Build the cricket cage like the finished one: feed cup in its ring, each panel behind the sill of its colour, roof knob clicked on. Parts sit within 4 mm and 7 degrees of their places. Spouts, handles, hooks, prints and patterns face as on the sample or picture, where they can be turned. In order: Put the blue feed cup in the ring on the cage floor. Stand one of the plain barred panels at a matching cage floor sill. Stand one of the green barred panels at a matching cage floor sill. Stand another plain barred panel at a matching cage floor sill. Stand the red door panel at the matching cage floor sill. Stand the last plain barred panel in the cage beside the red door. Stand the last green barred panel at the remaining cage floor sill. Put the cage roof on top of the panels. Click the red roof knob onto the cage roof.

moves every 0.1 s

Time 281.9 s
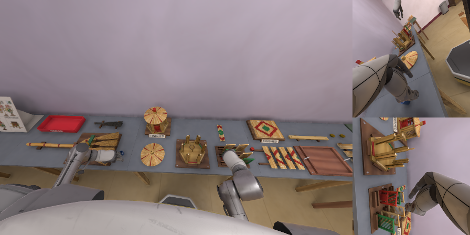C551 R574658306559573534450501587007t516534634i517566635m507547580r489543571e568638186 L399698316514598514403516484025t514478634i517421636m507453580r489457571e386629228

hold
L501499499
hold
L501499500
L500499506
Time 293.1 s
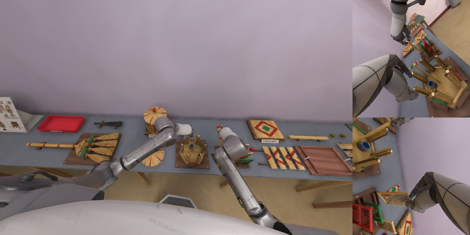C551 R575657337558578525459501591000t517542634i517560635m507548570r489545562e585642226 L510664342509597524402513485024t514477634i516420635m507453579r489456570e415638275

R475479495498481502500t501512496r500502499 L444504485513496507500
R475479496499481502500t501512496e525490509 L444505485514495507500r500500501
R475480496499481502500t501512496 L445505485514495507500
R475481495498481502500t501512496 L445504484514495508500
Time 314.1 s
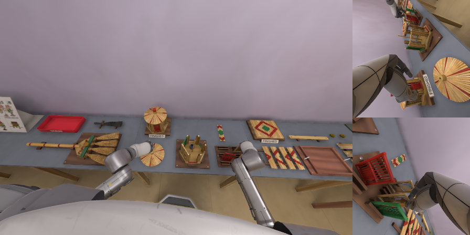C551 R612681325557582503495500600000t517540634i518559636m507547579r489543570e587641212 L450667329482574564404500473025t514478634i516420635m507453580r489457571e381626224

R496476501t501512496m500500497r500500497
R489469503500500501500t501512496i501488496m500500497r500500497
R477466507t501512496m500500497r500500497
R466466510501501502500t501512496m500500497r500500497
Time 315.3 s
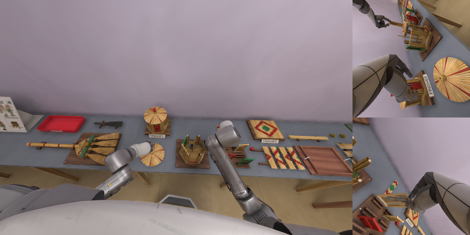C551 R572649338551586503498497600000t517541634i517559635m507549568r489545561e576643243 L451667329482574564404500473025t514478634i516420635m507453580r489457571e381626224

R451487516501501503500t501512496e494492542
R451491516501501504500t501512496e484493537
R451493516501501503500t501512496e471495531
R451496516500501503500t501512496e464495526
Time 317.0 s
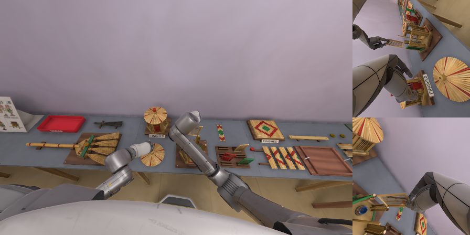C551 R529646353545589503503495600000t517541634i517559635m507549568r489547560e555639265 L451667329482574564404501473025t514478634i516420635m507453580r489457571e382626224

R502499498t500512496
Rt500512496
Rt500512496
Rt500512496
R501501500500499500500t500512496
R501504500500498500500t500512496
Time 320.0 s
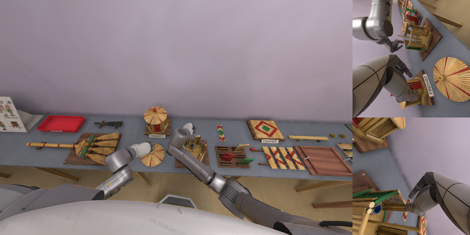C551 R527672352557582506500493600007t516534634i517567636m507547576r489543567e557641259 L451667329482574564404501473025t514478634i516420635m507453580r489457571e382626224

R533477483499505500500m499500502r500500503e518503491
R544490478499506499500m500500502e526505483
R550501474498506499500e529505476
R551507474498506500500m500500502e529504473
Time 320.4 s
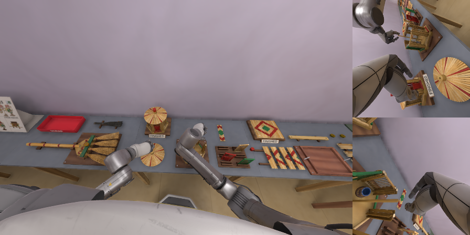C551 R541664345557582501506495600007t516534634i516567636m507547578r489543571e566642252 L451667329482574564404501473025t514478634i516420635m507453580r489457571e382626224

R552510474498507500500e529503472
R551512474498507499500e528502472
R550513474498507499500m500500501e527500471
R550513475498506499500e526498471
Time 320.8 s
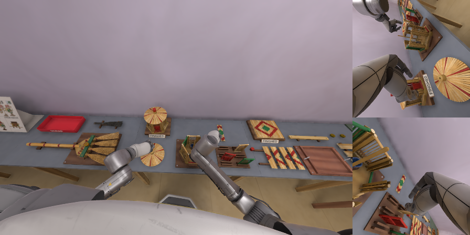C551 R562669334557582493515498599007t516534634i516567636m507547580r489543571e578643240 L451667329482574564404501473025t514478634i516420635m507453580r489457571e381626224

R548513476499506500500e525496471
R542513478499505500500e522495474
R531509483e517496481
R520505489e511497488
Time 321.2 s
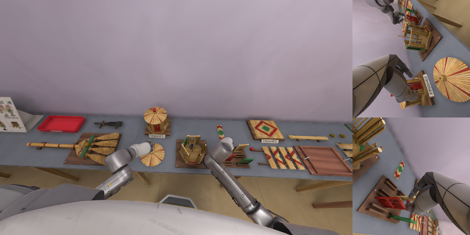C551 R580675325556582487523499597007t516534634i516567636m507547580r489543571e588642229 L450667329482574564404501473025t514478634i516420635m507453580r489457571e381626224

R509502495e505499495
R502500498500501500500e501499500
hold
hold
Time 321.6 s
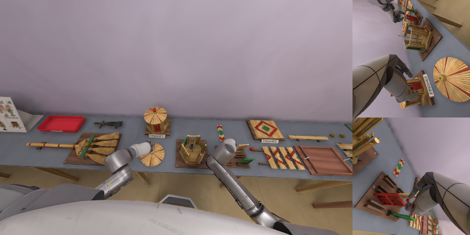C551 R584675323556582487524499597007t516534634i516567636m507547580r489543571e589641228 L451667329482574564404501473025t514478634i516420635m507453580r489457571e381626224

hold
hold
R499500499
hold
hold
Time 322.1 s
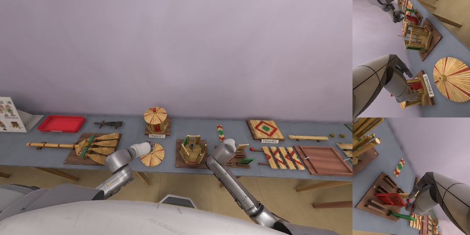C551 R584675323556582487524500597007t516534634i516567636m507547580r489543571e589641228 L451667329482574564404501473025t514478634i516420635m507453580r489457571e381626224

R500499499
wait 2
R500503499
R500508499499499500500
R501513499
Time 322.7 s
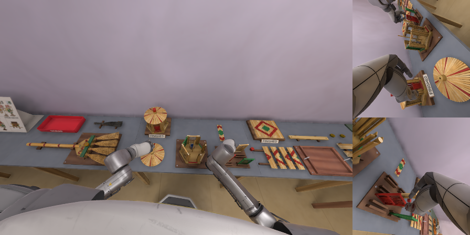C551 R584677323556582487523500597007t516534634i516567636m507547580r489543571e589641228 L451667329482574564404501473025t514478634i516420635m507453580r489457571e381626224

R501514500i500499500
R500511499t501504500i501495500
R500506499i501494500
R500502499t501504500i501494500
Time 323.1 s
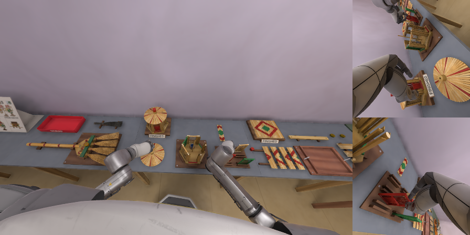C551 R584682323556582486523500597001t516538634i517562636m507547580r489543571e588641227 L451667329482574564404501473025t514478634i516420635m507453580r489457571e381626224

Rt501504500i501494500
Ri500494500
Rt500499500i500496500
Rt500504498i501494497m500500499r500500499
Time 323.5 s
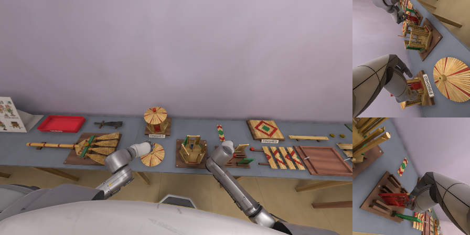C551 R584682323556582487523500597000t516537635i517559636m507547580r489543571e588641227 L451667329482574564404501473025t514478634i516420635m507453580r489457571e381626224

R501494499t501510497i502490496m500500497r500500497
R500487499501501500500t501515495i502489495m500500496
R496475499t501514496r500500497
R490465498500499501500t501513496i502488496m500500497r500500497
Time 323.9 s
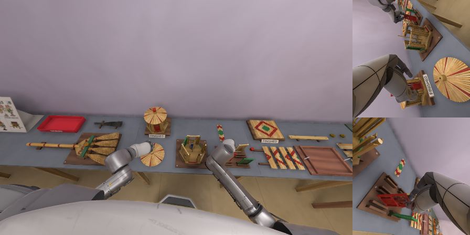C551 R583677323556582487524500597000t517539634i518558635m507547577r489543568e588641228 L450667329482574564404500473025t514478634i516420635m507453580r489457571e381626224

R480458497501497502500t501513496m500500497r500500497e495502510
R469457497501496502500t501512496m500500497r500500497e490503513
R462459496502495503500t501512496i502487495m500500497r500501497e484504516
R459460496502495503500t501512496m500500497r500501497e479504517
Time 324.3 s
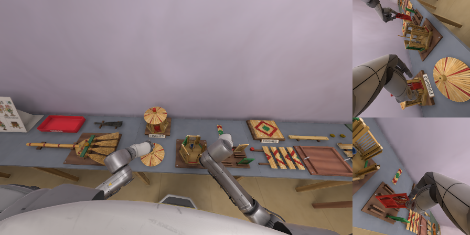C551 R569658322553585493517498599000t517540634i518558636m507547573r489544564e584642232 L451667329482574564404500473025t514478634i516420635m507453580r489457571e381626224

R456464496501495503500t501512496m500500497r500501497e470506517
R453468496501495503500t501512496m500500497e462506516
R450475495502495503500t501512496m500501497r500501498e458506512
R447481495502495504500t501512496e458504509
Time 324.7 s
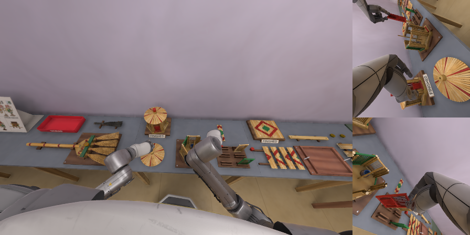C551 R549646321549587499510496599000t517540634i518558636m507548569r489545561e570645238 L451667329482574564404501473025t514478634i516420635m507453580r489457571e382626224

R447489495501495504500t501512496m500501498r500502499e462502507
R450496496501495503500e468501505
R462503496501497502500e478501502
R476507497
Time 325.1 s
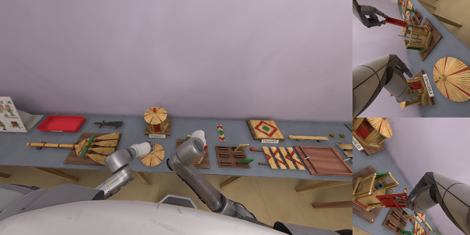C551 R530645320546589503504495600000t517540634i518558636m507548568r489547560e557646240 L451667329482574564404501473025t514478634i516420635m507453580r489457571e382626224

R489507498500499501500
hold
hold
hold
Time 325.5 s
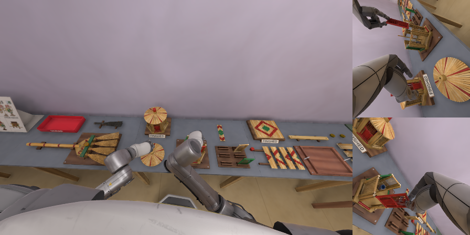C551 R528646320546589503504495600000t517540634i518558636m507548568r489547560e555646239 L451667329482574564404501473025t514478634i516420635m507453580r489457571e382626224

R502501502
R502502504
R502503503
R502504500
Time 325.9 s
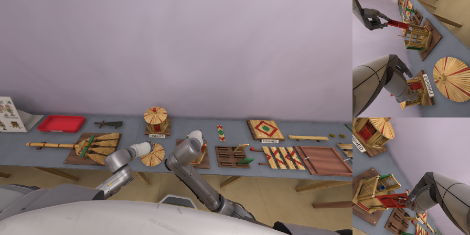C551 R529647321546589503504495600000t517540634i518558636m507548568r489547560e556646240 L451667329482574564404501473025t514478634i516420635m507453580r489457571e382626224

R504505498
R505504498
R503504499501499499500
R499506498501499498500
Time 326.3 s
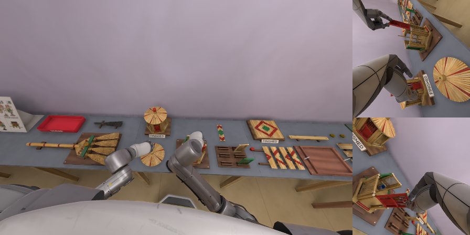C551 R530650321547588504503494600000t517540634i518558636m507548568r489547560e557646238 L451667329482574564404501473025t514478634i516420635m507453580r489457571e382626224

R494512497502500496500
R491518497502500493500
R491527496502500492500
R492534496503500493500
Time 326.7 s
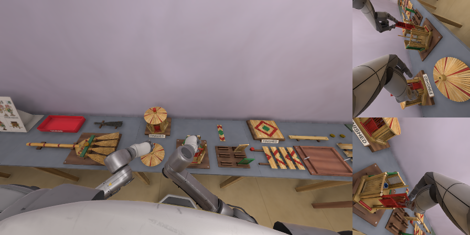C551 R526659320555583506503491600000t517540634i518558636m507548568r489547560e557646236 L451667329482574564404501473025t514478634i516420635m507453580r489457571e382626224

R495538497502500495500e506500493
R498537498e506500495
R501532499e505500496
R501526498t501509497i501491496e504501496
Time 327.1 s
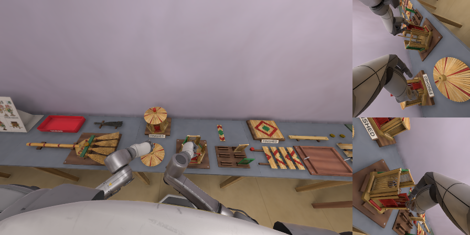C551 R525673320558581507502490599000t517540634i518558636m507548568r489547560e559646234 L451667329482574564404501473025t514478634i516420635m507453580r489457571e382626224

R501517498t500503499i500497499
R500509499t500499500i500501500
R500503499
Rt500499500
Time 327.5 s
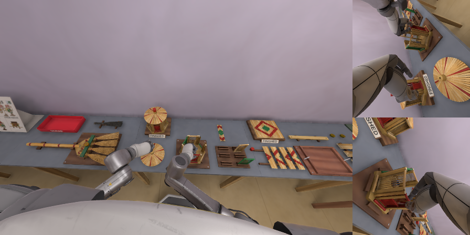C551 R525677320558581507502490599000t516538634i518560636m507548568r489547560e560646233 L451667329482574564404501473025t514478634i516420635m507453580r489457571e382626224

Rt500499500i500501500
Rt500497500i500503500
Rt499494500i499508500m500499503r500499503
R502494499t499495500m500499505r500499506
R503487499t500498500i499504500m500497506r500499506
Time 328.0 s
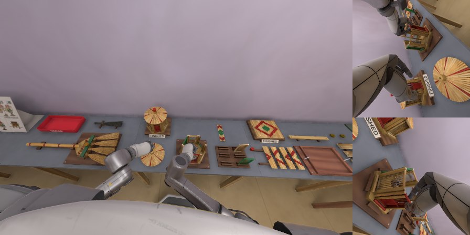C551 R525676320558581507502490599008t516533634i517566636m507547570r489546563e560646233 L451667329482574564404501473025t514478634i516420635m507453580r489457571e382626224

R512484499t500501500m500499507r500499506
R523485499500500499500t500502500m500500505r500498505
R538490498499500498500m500501505r500498504
R549496497499499497500e537496492
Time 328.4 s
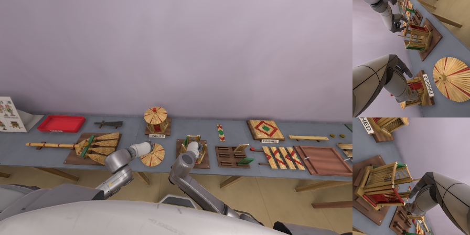C551 R534671320559581506502491600006t516534634i517567636m507547577r489544570e566646231 L451667329482574564404501473025t514478634i516420635m507453580r489457571e382626224

R555500497498499496500r500500501e543494491
R556502498498499496500m500500502e542492490
R555504501498499497500e541491491
R554504504499498497500e540489492
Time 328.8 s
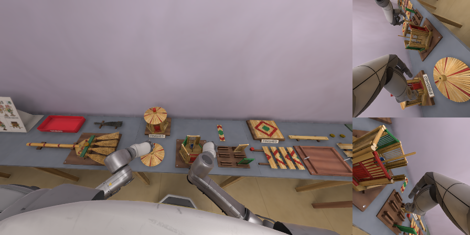C551 R557672320562578505500494600006t516534634i517567636m507546580r489544571e583643227 L451667329482574564404501473025t514478634i516420635m507453580r489457571e381626224

R553504507499498496500e538487495
R554504510498499496500e536486499
R553503514498499496500e534485503
R551503517498499497500e531485506
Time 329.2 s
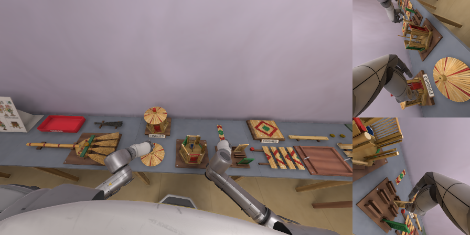C551 R580673324566575505497496600006t516534634i517567636m507547580r489544571e598637227 L451667329482574564404501473025t514478634i516420635m507453580r489457571e381626224

R550503520499498497500e529485509
R549503522499498497500e526485511
R547502522499499497500e523485512
R543501522499499497500
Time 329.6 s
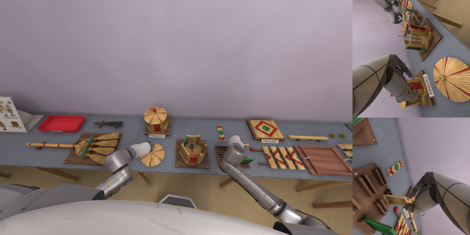C551 R600675334569572504495499600006t516534634i517567636m507547580r489544571e609631231 L450667329482574564404501473025t514478634i516420635m507453580r489457571e381626224

R534501516
R523501510
R511500504
R503499501
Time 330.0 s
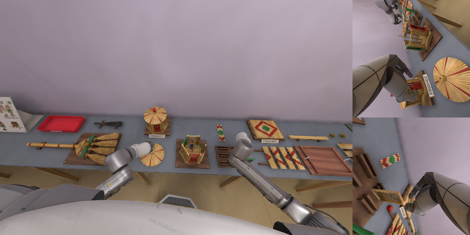C551 R611676339570571504495500600006t516534634i517567636m507547580r489544571e613628233 L450667329482574564404500473025t514478634i516420635m507453580r489457571e381626224

hold
hold
hold
hold
R499505499500499500500
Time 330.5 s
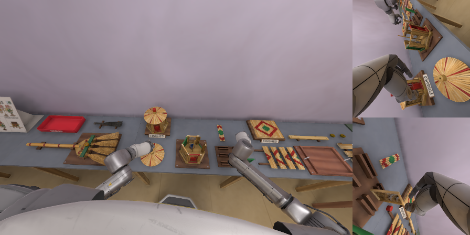C551 R611676339570571504494500600006t516534634i517567636m507547580r489544571e614628234 L450667329482574564404500473025t514478634i516420635m507453580r489457571e381626224

R498510499
R498513499
R498513499t500501500i500497500
R499510499t501504500i501494500
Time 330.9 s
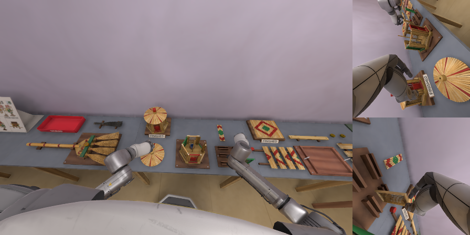C551 R610681339570571505494500600005t516535634i517565636m507547580r489544571e612629234 L450667329482574564404500473025t514478634i516420635m507453580r489457571e381626224

R500505499i501494500
Rt501504500i501493499
Rt500504500i500494499
Ri500495499
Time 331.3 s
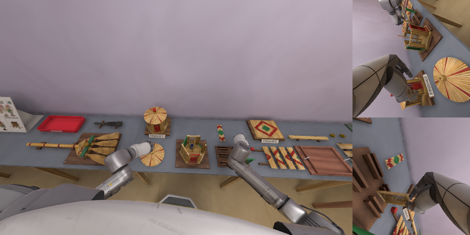C551 R610682339570571505494500600000t516538635i517559636m507547580r489544571e611629233 L450667329482574564404500473025t514478634i516420635m507453580r489457571e381626224

Rt500504499m500500499
R500498499t501508497i502492497m500500497r500500497
R500492499t501513495i502488495m500500496
R499484499t501512496r500500497
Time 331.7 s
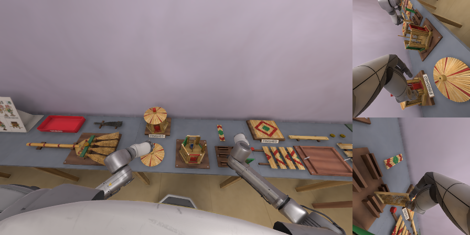C551 R610680339570571505494500600000t517540634i518558635m507547577r489544568e612629233 L450667329482574564404500473025t514478634i516420635m507453580r489457571e381626224

R496472498499498500500t501513496i502487495m500500497r500500497e510492502
R490463497499496500500t501512496m500500497r500500497e514490501
R479461495500490501500t501512496m500500497r500500497
R469465494500485502500t501512496m500500497r500501497
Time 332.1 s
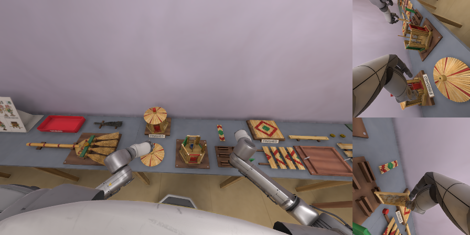C551 R604666338569572512483500599000t517540634i518558635m507547574r489544565e617625233 L450667329482574564404500473025t514478634i516420635m507453580r489457571e381626224

R463471492499483503500t501512496m500500497r500501497
R459476492499482503500t501512496m500500497r500501497
R458480492499481503500t501512496m500500497e510491501
R457482492499481503500t501512496m500501497r500501498e509491504
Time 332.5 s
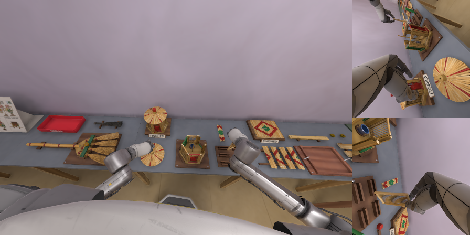C551 R589657336562574526461500592000t517540634i518558635m507547570r489545562e621622232 L450667329482574564404500473025t514478634i516420635m507453580r489457571e381626224

R457484492499481503500t501512496e507493505
R456485492500482504500t501512496m500501498r500501499e505495507
R456486492500482504500t501512496m500501499
R456487492499481503500t501512496
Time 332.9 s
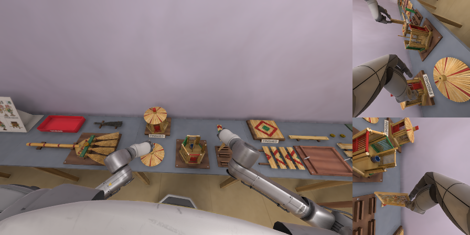C551 R570651333550577541438498579000t517540634i518558635m507548568r489546560e623620234 L450667329482574564404500473025t514478634i516420635m507453580r489457571e381626224

R455487493499481503500t501512496r500501500
R455488493499481504500t501512496
R455490493499483504500t501512496
R458492493499485503500t501512496
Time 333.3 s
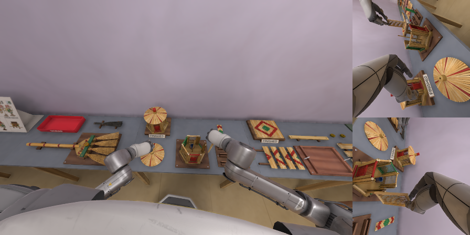C551 R551646331535579551420497560000t517540634i518558635m507549568r489547560e623619240 L450667329482574564404500473025t514478634i516420635m507453580r489457571e381626224

R468497495500490502500t501512496
R479501497t501512496
R489502498t501512496
Rt501512496
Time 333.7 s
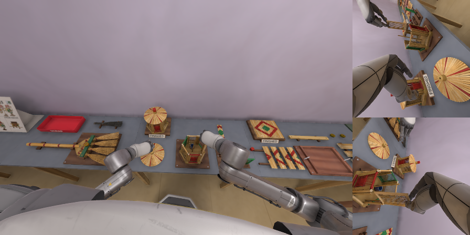C551 R541646330529579553415495553000t517540634i518558635m507549568r489547560e620621244 L451667329482574564404501473025t514478634i516420635m507453580r489457571e381626224

Rt501512496
Rt501512496
Rt501512496
R499503500500499500500t501512496
R498507501t501512496
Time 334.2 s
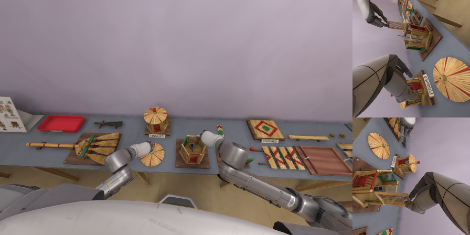C551 R541647330529580553415495552000t517540634i518558635m507549568r489547560e619622244 L450667329482574564404500473025t514478634i516420635m507453580r489457571e381626224

R500506502t501512496
R502504502t501512496
R501504500t501512496
R499507497502500500500t501512496
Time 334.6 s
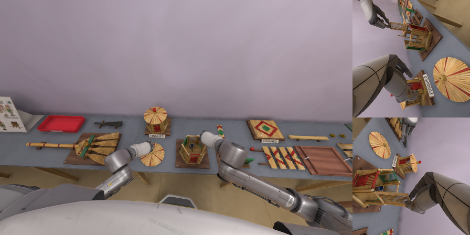C551 R541649331528580553415495552000t517540634i518558635m507549568r489547560e619622243 L450667329482574564404501473025t514478634i516420635m507453580r489457571e381626224

R498512494505500499500t501512496
R497518491507500497500t501512496
R496527490507500497500t501512496e488512475
R496534490507500497500t501512496
